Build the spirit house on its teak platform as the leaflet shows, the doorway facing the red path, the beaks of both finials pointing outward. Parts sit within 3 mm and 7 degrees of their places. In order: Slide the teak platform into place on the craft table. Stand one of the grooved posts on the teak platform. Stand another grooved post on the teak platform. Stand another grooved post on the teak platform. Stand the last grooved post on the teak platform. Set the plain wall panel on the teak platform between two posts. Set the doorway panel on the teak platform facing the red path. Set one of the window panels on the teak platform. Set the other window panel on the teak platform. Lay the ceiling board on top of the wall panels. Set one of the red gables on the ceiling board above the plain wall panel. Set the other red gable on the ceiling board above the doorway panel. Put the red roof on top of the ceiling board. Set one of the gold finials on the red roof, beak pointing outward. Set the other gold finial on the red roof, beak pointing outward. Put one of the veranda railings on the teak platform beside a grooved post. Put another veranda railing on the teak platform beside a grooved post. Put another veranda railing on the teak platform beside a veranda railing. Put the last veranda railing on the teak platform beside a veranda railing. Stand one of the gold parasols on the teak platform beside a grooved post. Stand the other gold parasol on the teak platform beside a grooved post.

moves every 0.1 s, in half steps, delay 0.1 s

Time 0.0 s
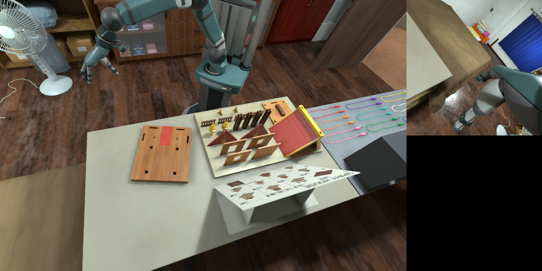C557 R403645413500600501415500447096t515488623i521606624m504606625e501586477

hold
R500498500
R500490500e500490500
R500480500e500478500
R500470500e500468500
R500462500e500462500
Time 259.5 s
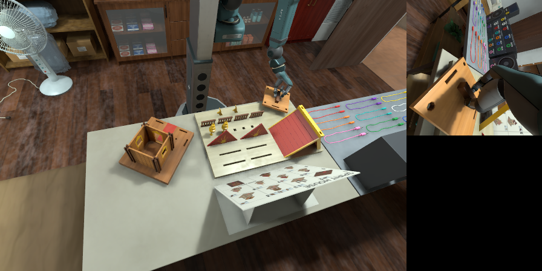C557 R623678437485590459594500465006t516531624i518558626m506545563e586545485

R564430487499492497500
R572426485499492497500
R575424485499492497500
R574424487499492497500
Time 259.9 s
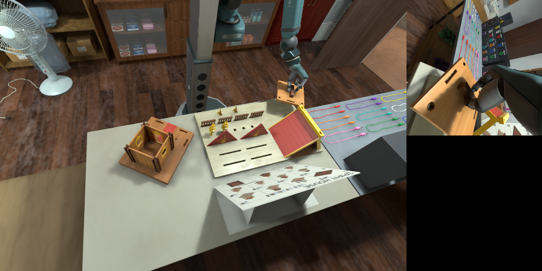C557 R640660433490590457596498471006t516531624i518558626m506545563e584538493

R575424488498492496500
R574428487498492496500t503518494
R565434488499494497500
R550448490499496497500
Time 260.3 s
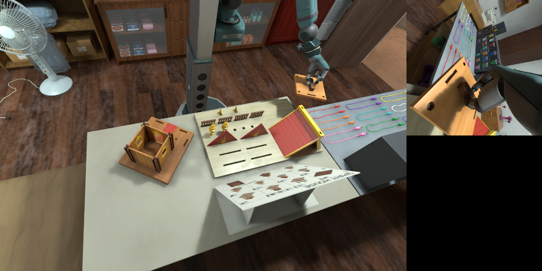C557 R654647430493590456597496476006t517531624i518558626m506545563e584535498

R535464494498496499500
R518482498
hold
hold
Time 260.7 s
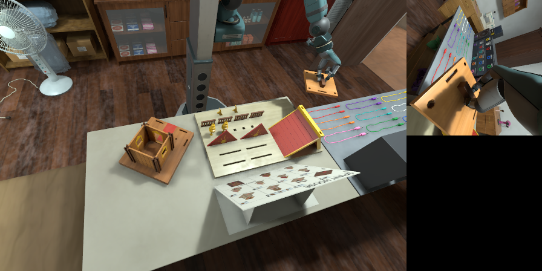C557 R659642429494589456597495478006t517531624i518558626m506545563e584535499

hold
hold
hold
B497500500
B492500499
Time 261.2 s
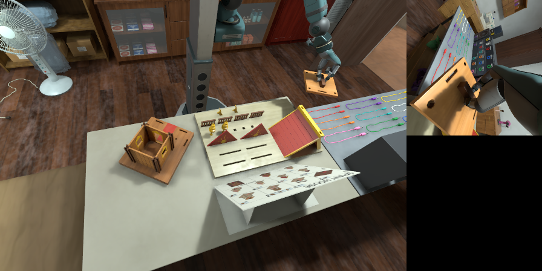C557 R658642429494589456597495478006t517531624i518558626m506545563e584535499

B486500498
R497496501 B481500496
B476500495
B470500494
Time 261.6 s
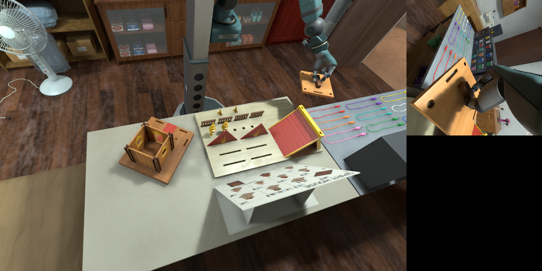C557 R648642426494589456597495477006t517531624i518558626m506545563e576535497

B465500494
B460500493
B455500492
B451501491
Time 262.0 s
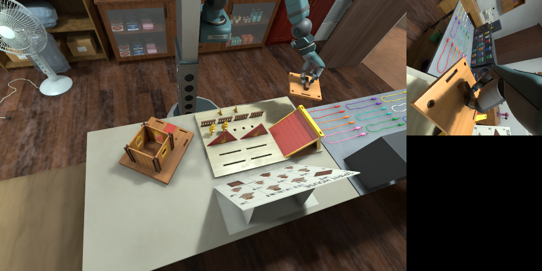C557 R628642419493589456597495475006t517531624i518558626m506545563e558535492

B447501490
B444501491
Rt503518494i501482493 B440500492
B437501491
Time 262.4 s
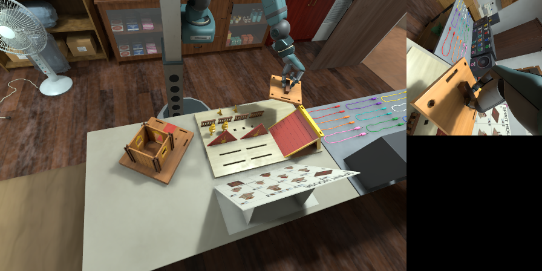C557 R604642412492589456596495472006t517531624i517558626m506545563e533535486

B434501488
B432501489
B430501490
B428501488
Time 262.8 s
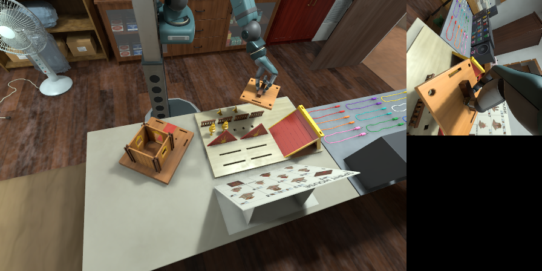C557 R565642402490589456595495468006t519531624i516558626m506545563e502535480

B427501488
B427501489
Rt500517494 B427501489
B427501488
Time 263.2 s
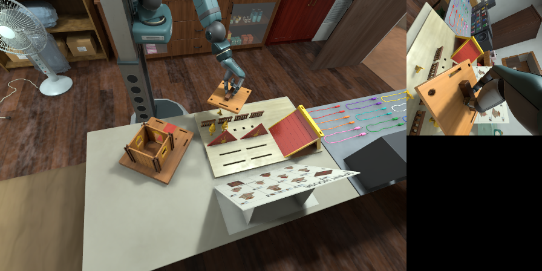C557 R533642395489589457594495465005t519531624i516558626m506545563e469535474

B428501488
B429501489
B430501489
Rt499517495 B433501489
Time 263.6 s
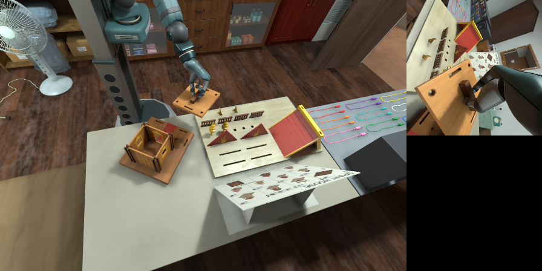C557 R493642388487589457592495461005t519531624i516558626m506545563e436535470

B435501490
B438500490
B441500491
B444500490
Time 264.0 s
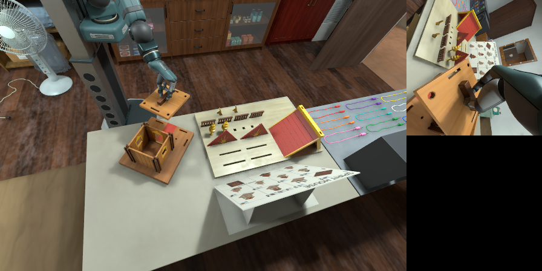C557 R466642384486589458591495459006t518531624i516558626m506545563e407535468

B448501490
B452500491
B456500494
B461500494
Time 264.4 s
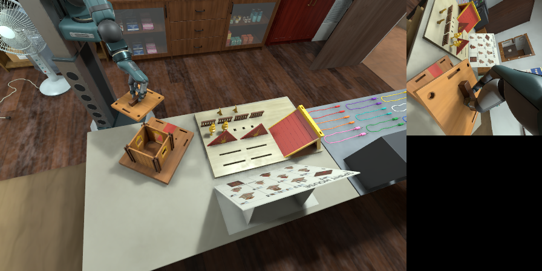C557 R439642381485589458590495456006t518531624i516558626m506545563e385535466

Rt499517494 B467500493
B472500494
B477500496
B482500497
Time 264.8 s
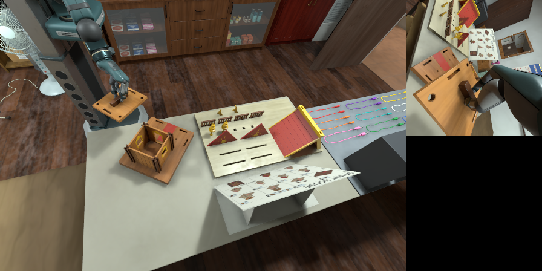C557 R425642380484589458589495455006t516531624i516558626m506545563e371535465

B487500498
B493500498
hold
hold
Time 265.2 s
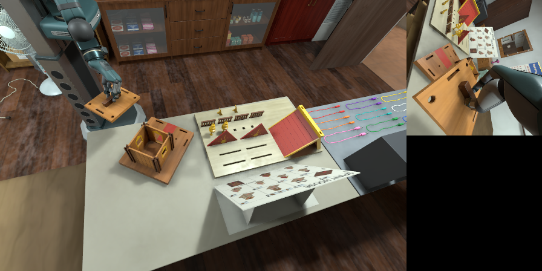C557 R422642379484589458589495455006t516531624i516558626m506545563e367535465

B500500499
B495500492
B487500476
R496498499 B479501458
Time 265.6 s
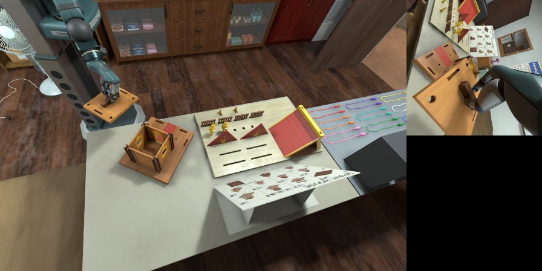C557 R416642377482589459588495452006t516531624i516558626m506545563e363535464

B472501445
R497498501 B468502440
B468502439
B472502445
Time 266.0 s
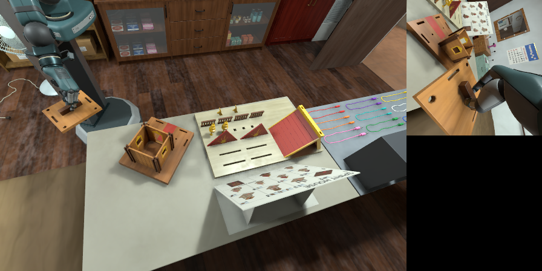C557 R377642363475589463577495437006t516531624i516558626m506545563e342535459

B477501457
B485501473
R503498499 B495500487
R504500501 B505500487
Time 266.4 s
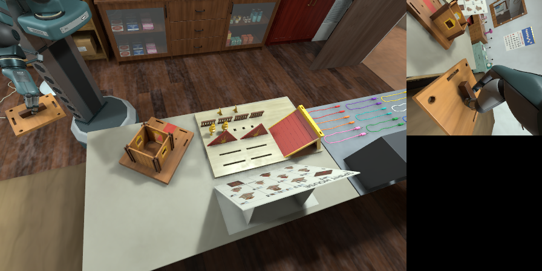C557 R357641359472590465571495430006t516531624i516558626m506545563e330535458

B512500472
R499500497 B518499453
R497498498 B522499441
R498500499 B524499439
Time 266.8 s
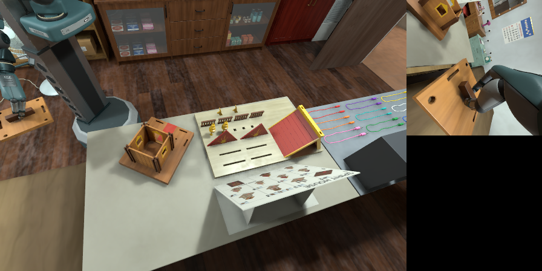C557 R345642351468589469562495422006t516531624i516558626m506545563e330535452

B522499442
Rt499517495 B518499451
B512500467
R501496503 B505500487
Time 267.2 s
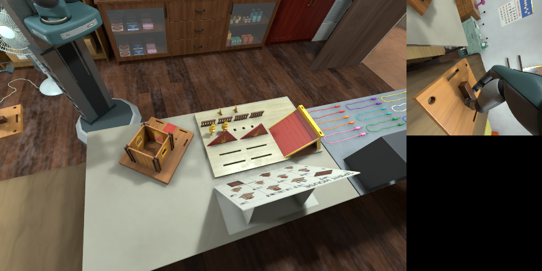C557 R328642343464589474550495414006t515531624i516558626m506545563e329535446

R503496502
hold
hold
hold
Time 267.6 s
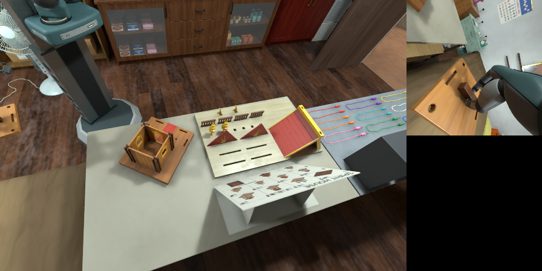C557 R329642343464590474550495414006t514531624i516558626m506545563e329535446

Rt503517495
hold
hold
R521500512500496500500
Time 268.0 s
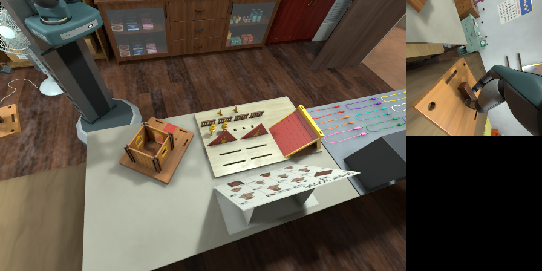C557 R329642344464589474550495414006t515531624i516558626m506545563e329535446

R543500526500492500500
R566498539501490498500
R579498548499486497500
R587500550499484497500
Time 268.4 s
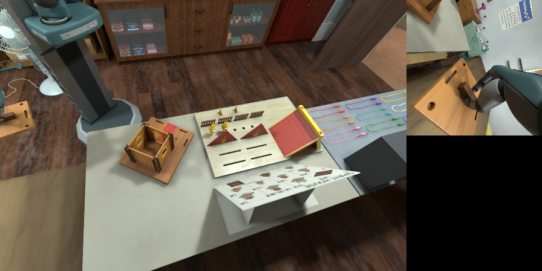C557 R342642351467590471557495418006t515531624i516558626m506545563e333532450

R590500553502484497500
R592502554502482497500
R592500554501482498500
R593500552501482498500
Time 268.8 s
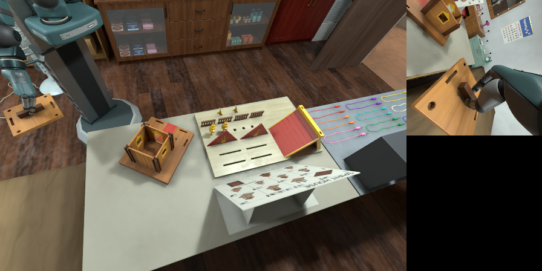C557 R363642364473590467568494427006t515531624i516558626m506545563e339529456

R595500549502482497500
R598502536502482497500
R604502521501482498500
R605500498501482498500
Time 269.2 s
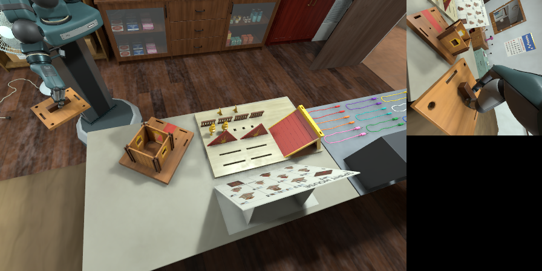C557 R384643370479591465578494438006t515531624i516558626m506545563e345529458

R604500480501486498500
R604500470499488497500
R601500467499488497500
R600500465501490498500
